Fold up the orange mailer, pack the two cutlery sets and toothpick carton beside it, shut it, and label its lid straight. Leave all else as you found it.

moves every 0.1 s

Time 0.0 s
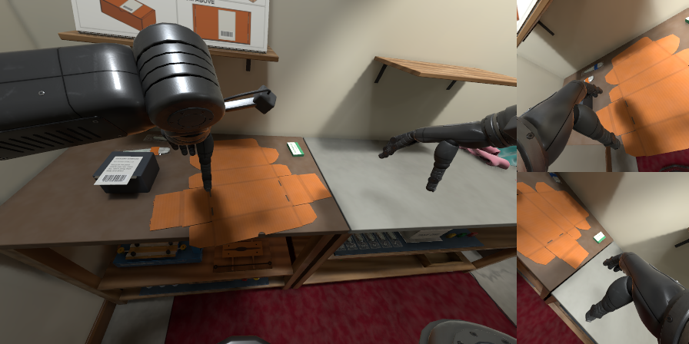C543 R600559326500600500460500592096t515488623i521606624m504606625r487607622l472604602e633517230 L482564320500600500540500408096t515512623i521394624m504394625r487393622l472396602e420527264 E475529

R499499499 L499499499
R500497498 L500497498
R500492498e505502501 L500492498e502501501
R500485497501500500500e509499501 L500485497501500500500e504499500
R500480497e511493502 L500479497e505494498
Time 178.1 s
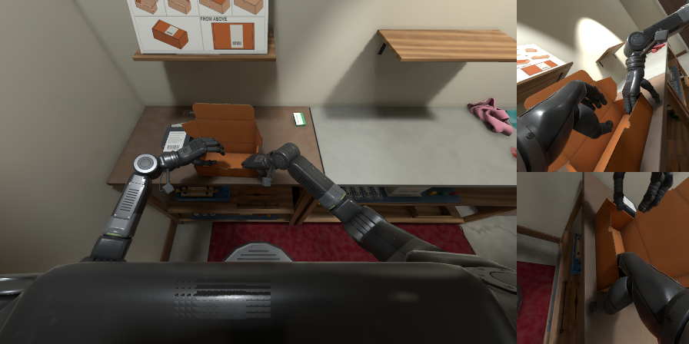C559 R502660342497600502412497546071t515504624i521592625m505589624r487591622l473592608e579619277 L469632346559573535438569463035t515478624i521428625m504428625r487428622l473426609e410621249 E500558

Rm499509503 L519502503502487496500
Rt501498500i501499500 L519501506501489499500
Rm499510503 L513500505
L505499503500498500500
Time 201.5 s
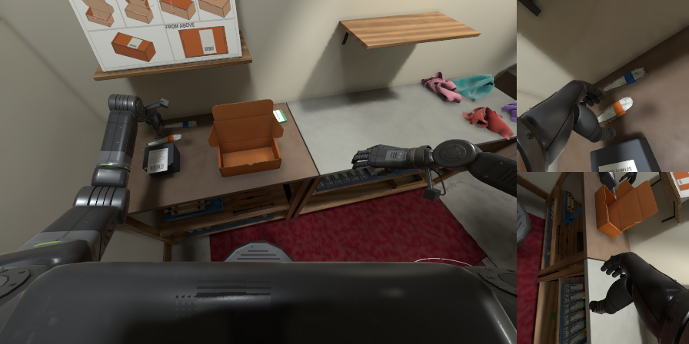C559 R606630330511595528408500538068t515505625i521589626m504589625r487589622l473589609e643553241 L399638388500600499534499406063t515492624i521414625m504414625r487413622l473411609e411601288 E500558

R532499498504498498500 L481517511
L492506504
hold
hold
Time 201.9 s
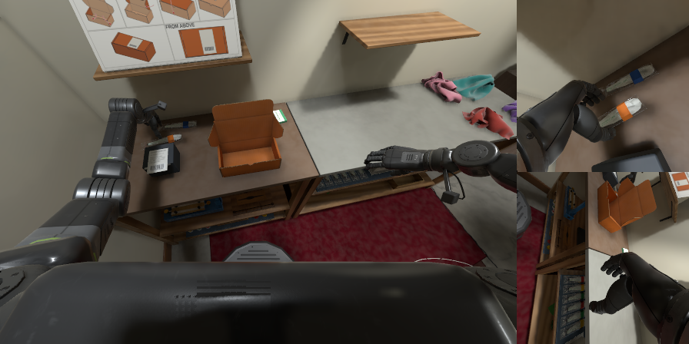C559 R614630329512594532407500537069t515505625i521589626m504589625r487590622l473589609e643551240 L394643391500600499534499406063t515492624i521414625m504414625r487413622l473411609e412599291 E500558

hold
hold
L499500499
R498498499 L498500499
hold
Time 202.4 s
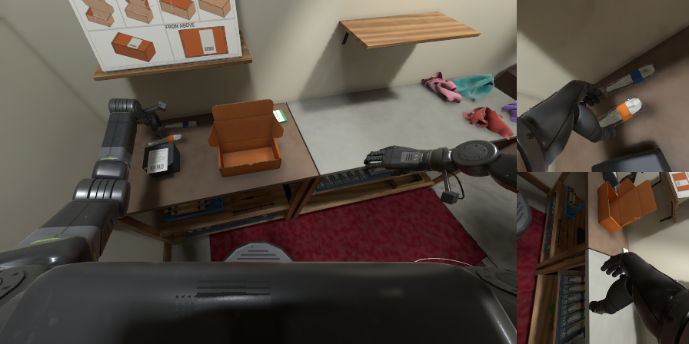C559 R613630329512594532407500536069t515505625i521589626m504589625r487590622l473589609e643551240 L394643391500600500534500406063t515492624i521414625m504414625r487413622l473411609e412599291 E500558

hold
hold
L498516501
L497532503
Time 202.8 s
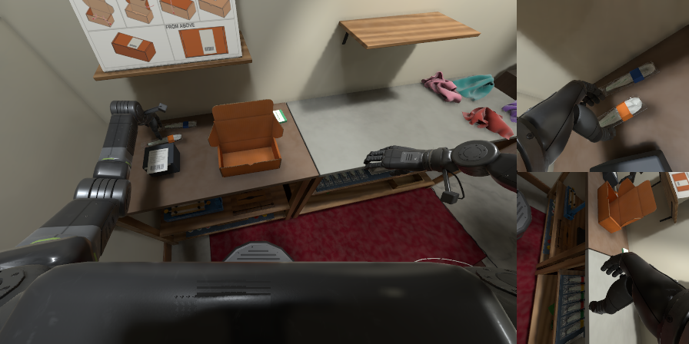C559 R613630329512594532407500537069t515505625i521589626m504589625r487590622l473589609e643551240 L394647392500600500534500406063t515492624i521414625m504414625r487413622l473411609e412599291 E500558

L497536502
L498527502
L498521500
L499515499
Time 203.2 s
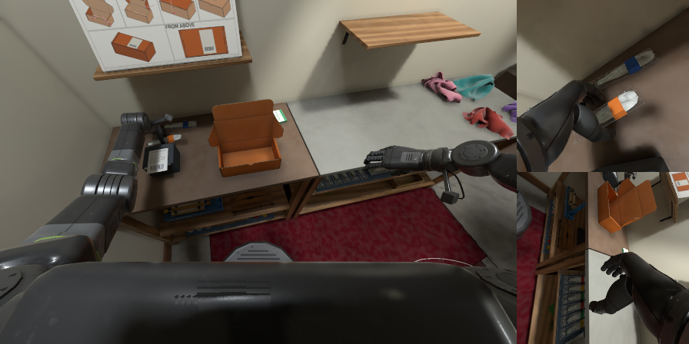C559 R613630329512594532407500537069t515505625i521589626m504589625r487590622l473589609e643551240 L393659392500600499534500406063t515492624i521414625m504414625r487413622l473411609e415599293 E500558

L500508499
L500502500
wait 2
Lt500497500i500503500m500503500r500503500l500502500
Lt500491500i500508500m500508500r500508500l500508500
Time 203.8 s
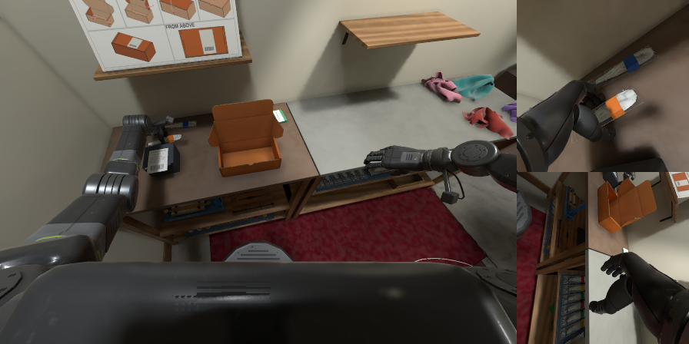C559 R613630329512594532407500537069t515505625i521589626m504589625r487590622l473589609e643551240 L393660392500600500534500406061t515491624i521415625m504415625r487414622l473412609e416599294 E500558

Lt500488500i500512500m500512500r500512500l500511500
Lt500489500i500512500m500512500r500512500l500510500
Lt500490500i500512500m500511500r500512500l500511500
Lt501499500i499500500m500499500r500504500l500504500
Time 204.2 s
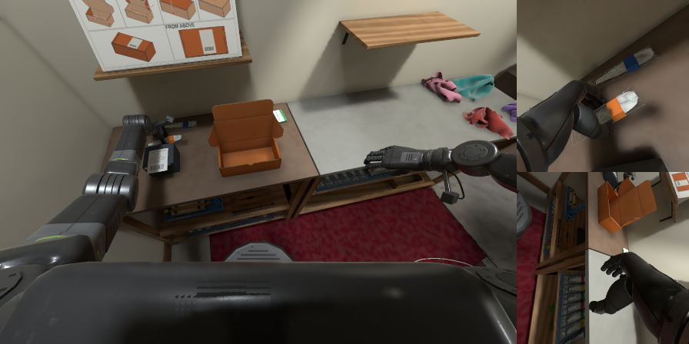C559 R613630329512594532407500537069t515505625i521589626m504589625r487590622l473589609e643551240 L393660393500600500534500406042t515483625i521426626m504427626r487428622l473426610e416599294 E500558

Lt501493499i499500499m500498499
Lt501487498i500502499m501499499r500499500
Lt500488498i500504499m501502499r500501500
Lt500488498i500508499m500505499l500502500
Lr501502499l500503500
hold
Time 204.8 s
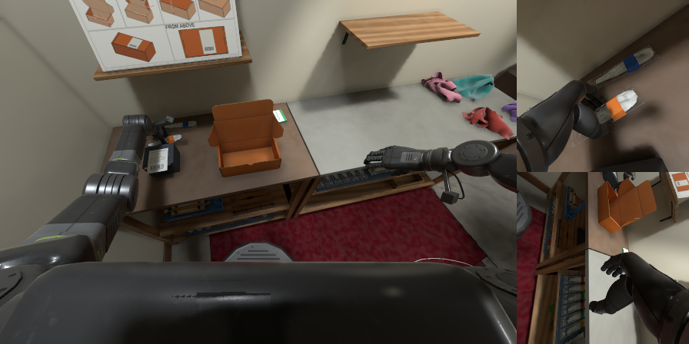C559 R613630329512594532407500537069t515505625i521589626m504589625r487590622l473589609e643551240 L393660392500600500534500406041t515482624i521425626m504425625r488428622l473429609e416599294 E500558

Lt499488498
Lr500501500
L499495499
L499488500
L499475500
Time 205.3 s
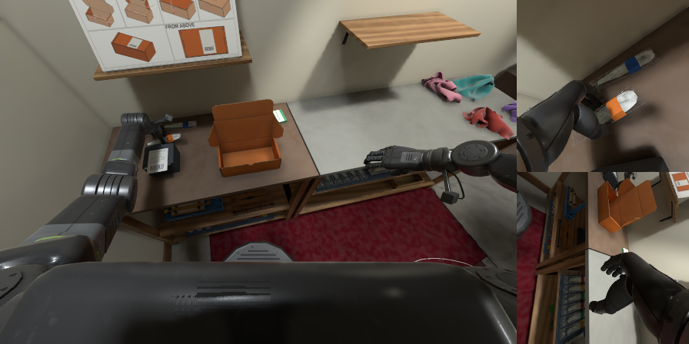C559 R613630329512594532407500537069t515505625i521589626m504589625r487590622l473589609e643551240 L393657392500600500534500406041t515482624i521425626m504425625r488427622l473430609e415599293 E500558

L500463500
L505458496
L514459491
L526466484
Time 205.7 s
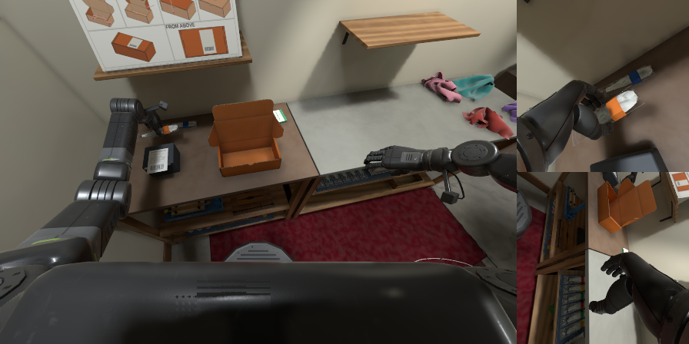C559 R614630329512594532407500537069t515505625i521589626m504589625r487590622l473589609e643551240 L397641390499600500534500406041t515482624i521425626m504425625r488427622l473430609e412600290 E500558

L534474478500502500500
L541483473500505499500
L544492470499508499500
L543498468499509499500
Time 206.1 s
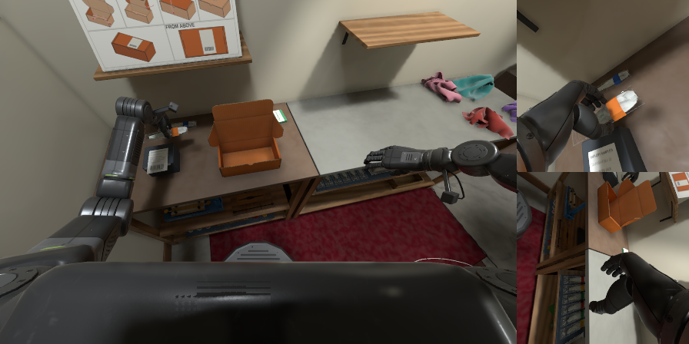C559 R613630329512594532407500537069t515505625i521589626m504589625r487590622l473589609e643551240 L414634379499600500527501404041t515482624i521425626m504425625r488427622l473430609e412607282 E500558

L541500465499510500500
L536501460499508499500
L530501455
L525501452
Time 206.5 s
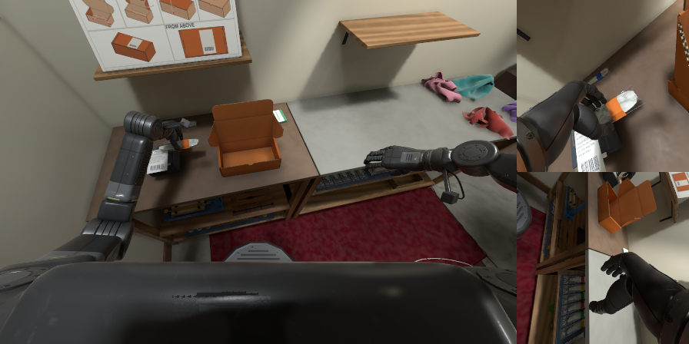C559 R613630329512594532407500537069t515505625i521589626m504589625r487590622l473589609e643551240 L428635362500600500518500402041t515482624i521425626m504425625r488427622l473430609e411615270 E500558

L524501451
L525502454
L531502459
L538501467
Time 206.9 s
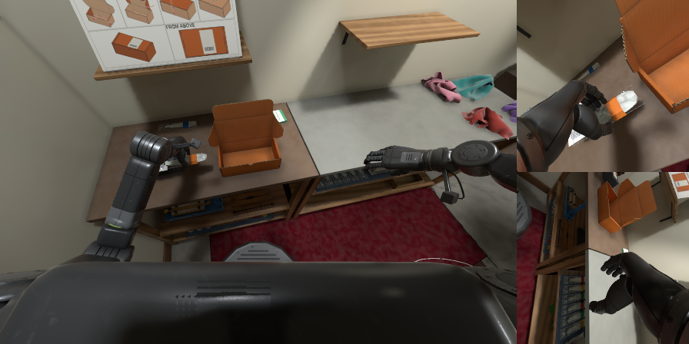C559 R613630330512594532407500537069t515505625i521589626m504589625r487590622l473589609e643551240 L439635344500600500518500402041t515482624i521425626m504425625r488427622l473430609e412620257 E500558

L545501476
L550501485
L552501494
L553500502500500500500e533507520
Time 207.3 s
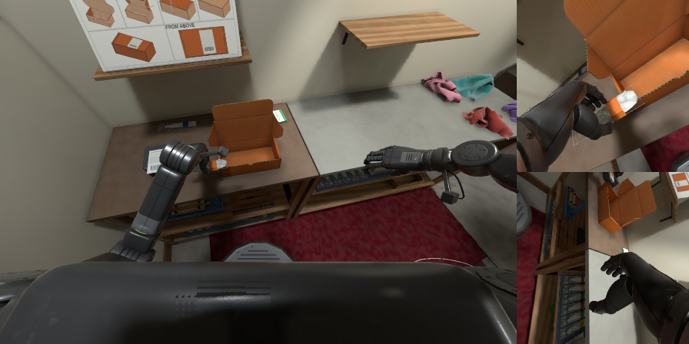C559 R613630330512594532407500537069t515505625i521589626m504589625r487590622l473589609e643551240 L457635339500600500518500402041t515482624i521425626m504425625r488427622l473430609e422625258 E500558

L553500508
L552499511e531498529
L552499513e521491535
L550500517e513484542
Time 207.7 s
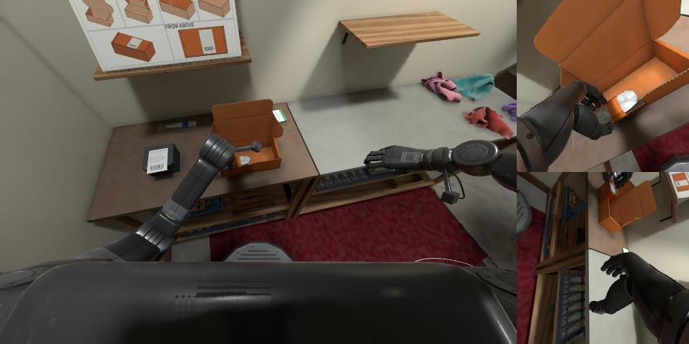C559 R613630329512594532407500537069t515505625i521589626m504589625r487590622l473589609e642551240 L482635343499600500519500402041t515482624i521425626m504425625r488427622l473430609e434624269 E500558

L545503524e516482541
L538505532e524484533
L532508538
L523516534
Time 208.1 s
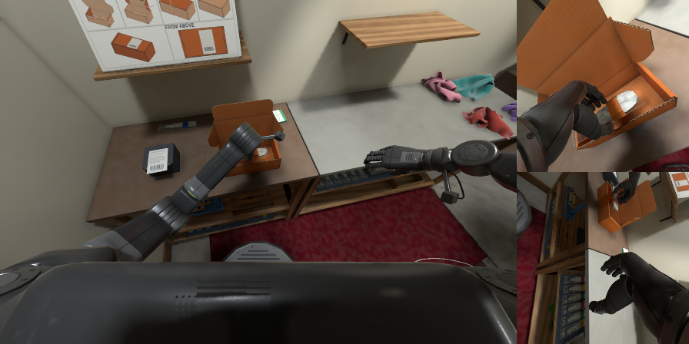C559 R613630329512594532407500537069t515505625i521589626m504589625r487590622l473589609e642551240 L497638356499600500519500402041t515482624i521425626m504425625r488427622l473430609e443617283 E500558

L512528525
L503535514
L498536508
L498533504
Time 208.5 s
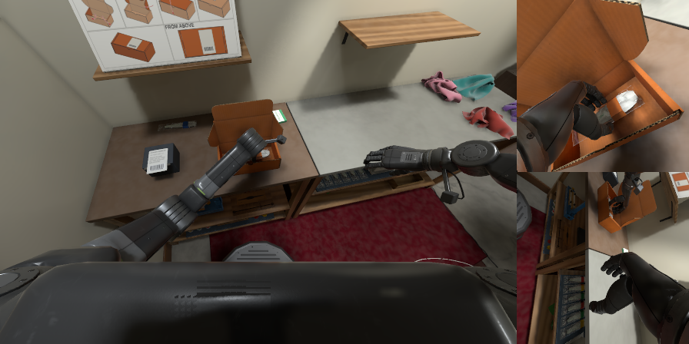C559 R613630329512594532407500537069t515505625i521589626m504589625r487590622l473589609e642551240 L499652362499600500518500402041t515482624i521425626m504425625r488427622l473430609e447617284 E500558

L498528501
L499519499
hold
L499501500
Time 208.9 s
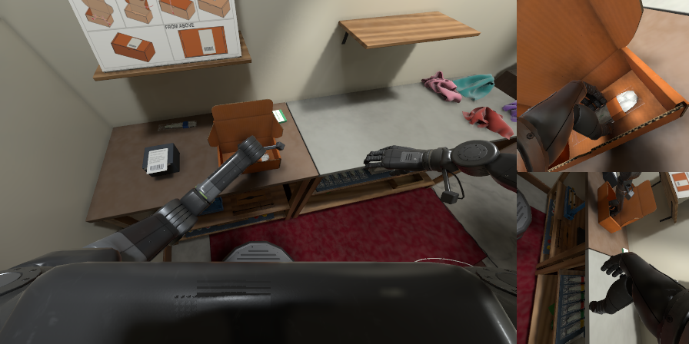C559 R613630329512594532407500537069t515505625i521589626m504589625r487590622l473589609e642551240 L499659362500600500518500402041t515482624i521425626m504425625r488427622l473430609e448619282 E500558

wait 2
Lt501481496i500510498m500505499r500502499
Lt501476494i500513497m500507499r500503499
Lt501488498i500507499m500504499r500501500
Lt500501500i499500500m500500499r500499501
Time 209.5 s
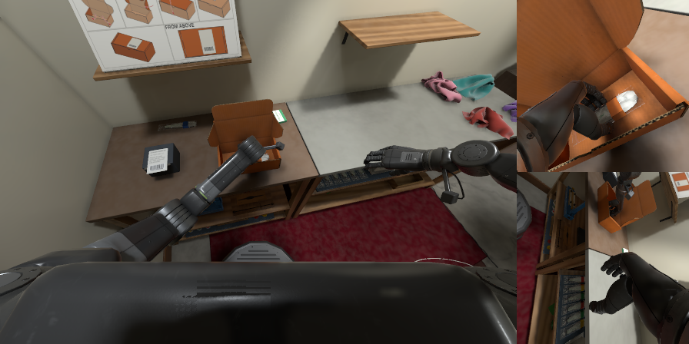C559 R613630329512594532407500537069t515505625i521589626m504589625r487590622l473589609e642551240 L499659362500600500518500402041t515481624i521425626m504425625r487428621l473430609e448619282 E500558

Lt500502500i500499500m500499500r500498500l500499500
Lt500502500i500498500m500498500r500498500l500498500
Lt500501500i500498500m500498500r500497500l500497500
Lt500501500m500498500
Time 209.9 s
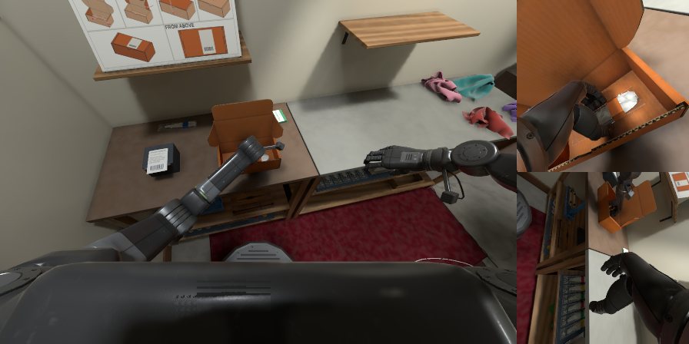C559 R613630329512594532407500537069t515505625i521589626m504589625r487590622l473589609e642551240 L499659362500600500518500402046t515484624i521423626m504423625r487425622l473427609e448619282 E500558

Lt500505500i500495500m500495500r500493500l500492500
Lt500506500i500494500m500495500r500492500l500488500
Lt500504500
hold
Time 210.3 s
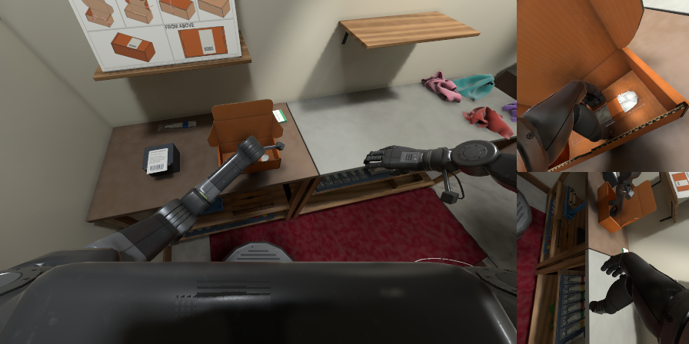C559 R613630329512594532407500537069t515505625i521589626m504589625r487590622l473589609e642551240 L499659362500600500518500402057t514489624i521417626m503418625r487417622l473415609e448619282 E500558

hold
hold
L499489500
L499471500l499499500e498495509
L500456497e498493511
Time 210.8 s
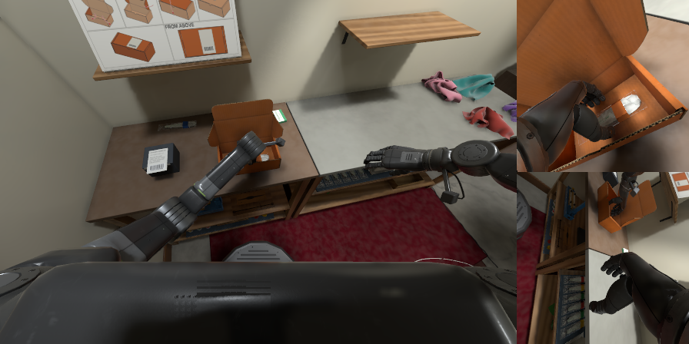C559 R613630329512594532407500537069t515505625i521589626m504589625r487590622l473589609e642551240 L499651362500600500518500402057t514489624i521417626m503418625r487417622l473415609e447618283 E500558

L501452490e500493510
L495459481
L484470470
L471483463
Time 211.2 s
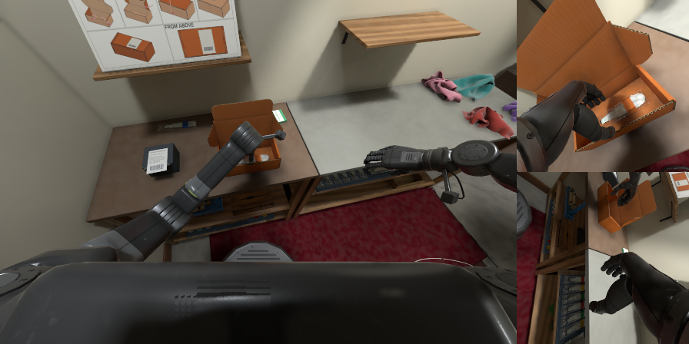C559 R613630329512594532407500537069t515505625i521589626m504589625r487590622l473589609e642551240 L496636353500600501518501402057t515489624i521417626m503418625r487417622l472414610e444617284 E500558

L462492462
L454496467
L448499474
L445500481e453498475
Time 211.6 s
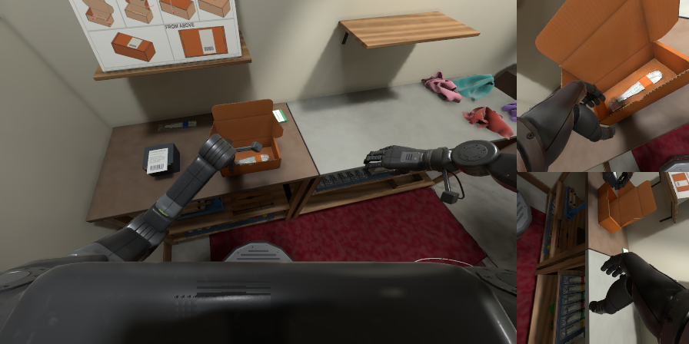C559 R613630329512594532407500537069t515505625i521589626m504589625r487590622l473589609e642551240 L477634341500600501518501402057t515489624i521417626m503418625r487417622l472414610e428621273 E500558

L443500486
L443499492
L443499498
L446499508
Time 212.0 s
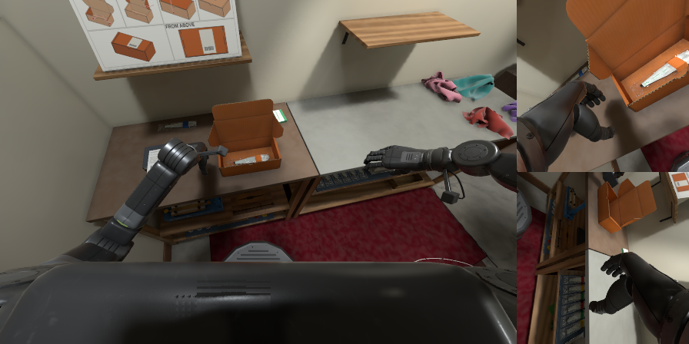C559 R613630329512594532407500537069t515505625i521589626m504589625r487590622l473589609e643551240 L454634339500600500518500402057t515489624i521417626m503418625r487417622l472414610e410617263 E500558

L448499518
L452500529m501499500r500499500
L459500537
L466501544500501500500t500501500i500499500m500498500r500498500l500499500
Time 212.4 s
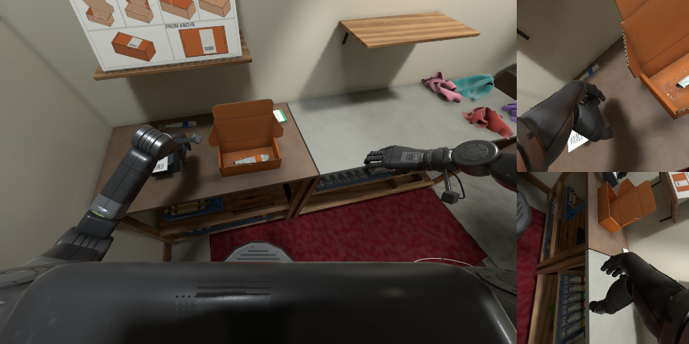C559 R614630329512594532407500537069t515505625i521589626m504589625r487590622l473589609e643551240 L436634351500600500518500402057t515490624i521417626m504417625r487416622l472414610e401611263 E500558

L471501549r500499500
L474501552t500502500i500498500m500498500r500498500l500498500
L475501553501501500500r500499500
L475501553t501502500i500498500m500498500r500498500l500498500
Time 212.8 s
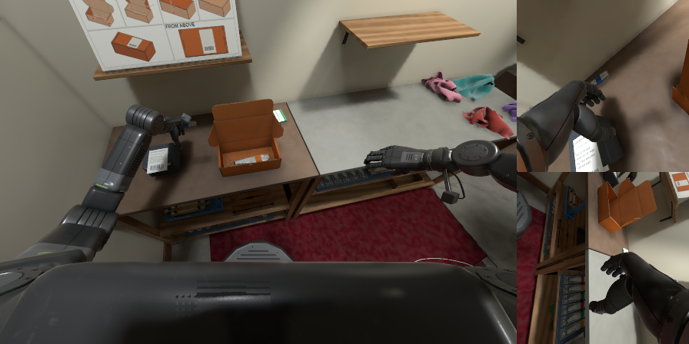C559 R613630329512594532407500537069t515505625i521589626m504589625r487590622l473589609e643551240 L425635373501600499516499401061t515491624i521415626m504415625r487414622l472412609e403606275 E500558

L475502552501501501500r500499500
L481501541501501501500t500501500
L491500520
L498499505
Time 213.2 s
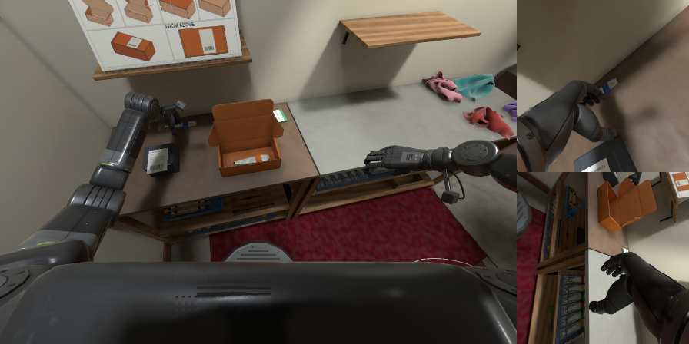C559 R613630329512594532407500537069t515505625i521589626m504589625r487590622l473589609e643551239 L419635386500600499515499401063t515492624i521414626m504414625r487413622l472411609e408601286 E500558

hold
hold
hold
hold
L498500499
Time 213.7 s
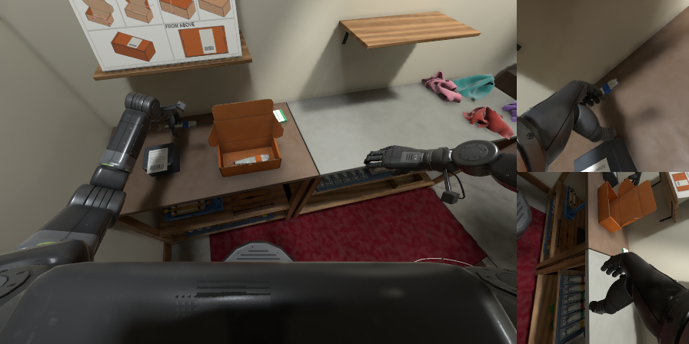C559 R613630329512594532407500537069t515505625i521589626m504589625r487590622l473589609e643551240 L419635386500600500516500401063t515492624i521414626m504414625r487413622l472411609e408601286 E500558

L497500498 B500500498
L494500497500499500500 B500500496
L492499495 B500500493
L490499493500498500500 B500500491
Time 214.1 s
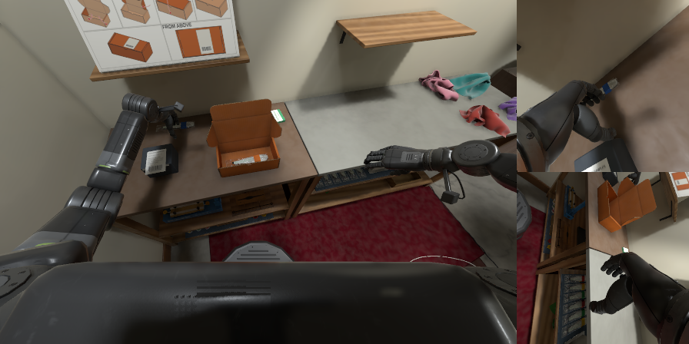C559 R613630329512594532407500537069t515505625i521589626m504589625r487590622l473589609e643551240 L417635385500600500517500401063t515492624i521414626m504414625r487413622l472411609e407601285 E500558

L488500492500498500500 B501500490
L485500491500497500500 B501500488
L483500490500497500500 B500500486
L482500488500497499500e487498488 B500500484
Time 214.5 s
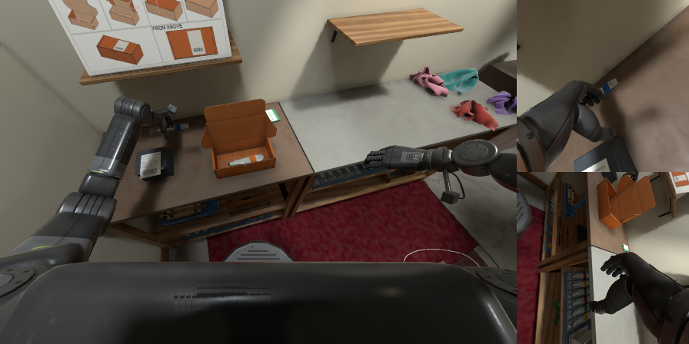C559 R613630329512594532407500537069t515505625i521589626m504589625r487590622l473589609e643551240 L411636381500600500521500402063t515492624i521414626m504414625r487413622l472411609e403602281 E500558

L480498486500496500500 B501499483
L479499485500496500500 B501499481
L479500484500496500500 B501500480
L477500483500495500500 B501500479
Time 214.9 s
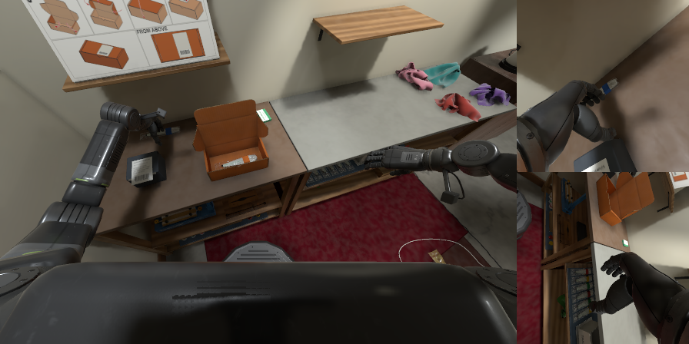C559 R613630329512594532407500537069t515505625i521589626m504589625r487590622l473589609e643551241 L402636375500600500526500404063t515492624i521414626m504414625r487413622l472411609e398601275 E500558

L475499482500495500500 B501500478
L475499480499495500500 B500500477
L476499479499495500500 B500500477
L477500479500495500500 B501499477
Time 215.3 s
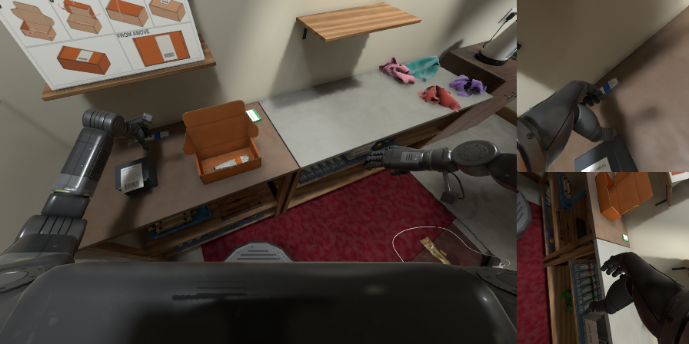C559 R614630329512594532407500537069t515505625i521589626m504589625r487590622l473589609e643551241 L392635367500600500533500406063t515492624i521414626m504414625r487413622l472411609e392600267 E500558

L477500479500495500500 B501499477
L477500479500495500500 B501500476
L477500478500495500500 B501500476
L477500478500495499500 B501500477
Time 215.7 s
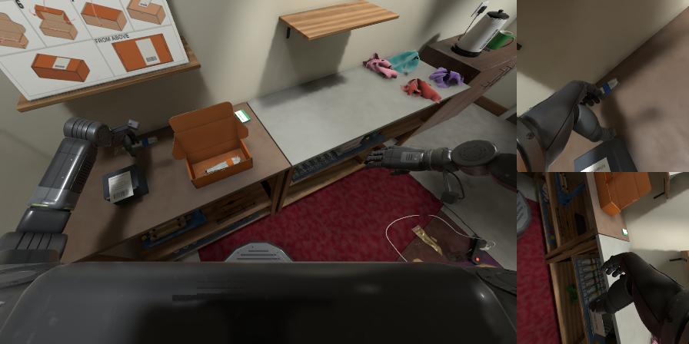C559 R614630329512594532407500537069t515505625i521589626m504589625r487590622l473589609e643551241 L383636358500600500540500408063t515492624i521414626m504414625r487413622l472411609e387599258 E500558

L478500478499495499500 B501500478
L480499479500496500500 B501500478
L482500480500496500500 B501499479
L483499481500496500500 B500499480
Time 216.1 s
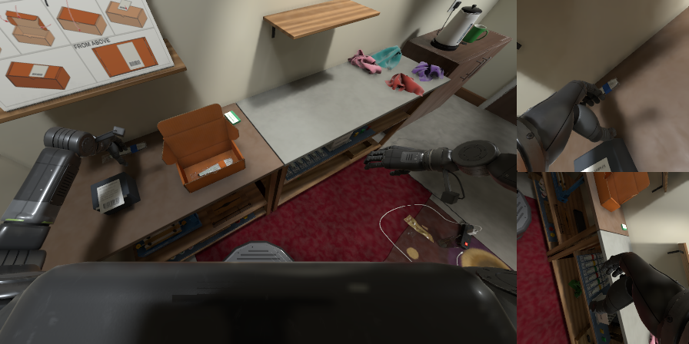C559 R614630329512594532407500537069t515505625i521589626m504589625r487590622l473589609e643551241 L375636349500600500546500411063t515492624i521414626m504414625r487413622l472411609e383596249 E500558

L485499482499496500500 B500500482
L486499483499496500500 B501500484
L487500485500497500500 B501500485
L488501487500497500500 B500500487
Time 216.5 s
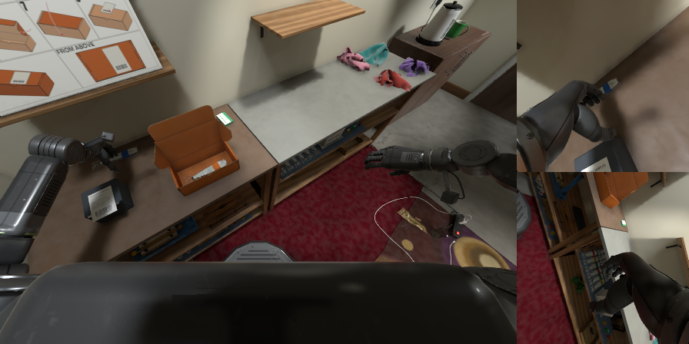C559 R614630329512594532407500537069t515505625i521589626m504589625r487590622l473589609e643551241 L369636343500600500550500414063t515492624i521414626m504414625r487413622l472411609e381594243 E500558

L490500488 B500500489
L493499490500498500500 B501500491
L495499492e497495493 B501500492
L496500495499499500500e497495495 B500500494
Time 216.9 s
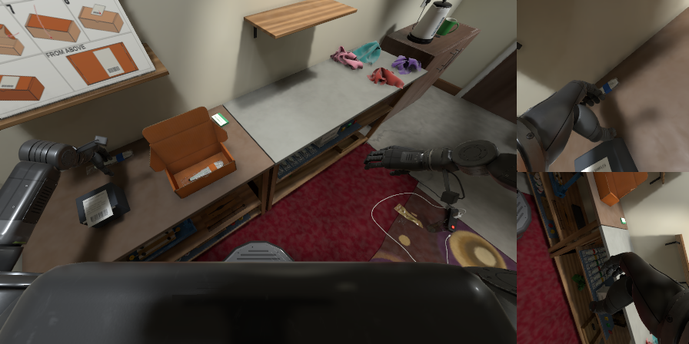C559 R614630330512594532407500537069t515505625i521589626m504589625r487590622l473589609e643551240 L366636339500600500552500415063t515492624i521414626m504414625r487413622l472411609e380593239 E500558

L497500497499499500500
hold
hold
hold
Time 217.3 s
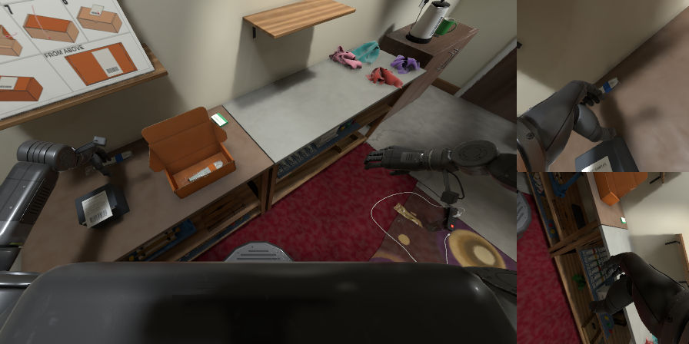C559 R614630330512594532407500537069t515505625i521589626m504589625r487590622l473589609e643551240 L366636338500600500553500415063t515492624i521414626m504414625r487413622l472411609e379592239 E500558

L488508514t500499500l500501500
L475517527r500501500
L468522534t500495500i500502500m500501500l500501500
L468522533t500499500i500501500
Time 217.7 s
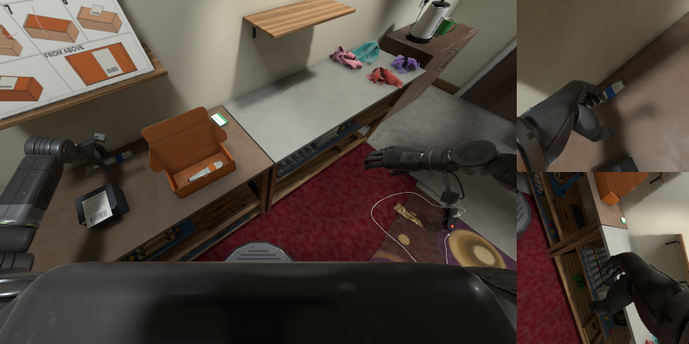C559 R614630329512594532407500537069t515505625i521589626m504589625r487590622l473589609e643551240 L356642348501600499553499415060t515490624i521415626m504414625r487414622l472412609e381594248 E500558

L470521532t500501500
L472519530
L474518527
L478518522
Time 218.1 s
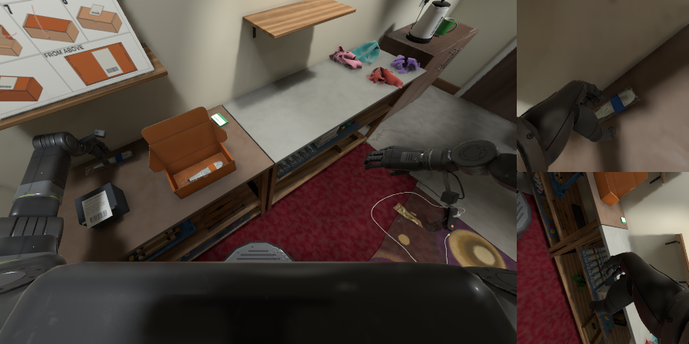C559 R614630329512594532407500537069t515505625i521589626m504589625r487590622l473589609e643551240 L345650360501600499553499415061t515491624i521415626m504415625r487414622l472412609e387594266 E500558

L487520514
L495521506
L499519501
L500514500
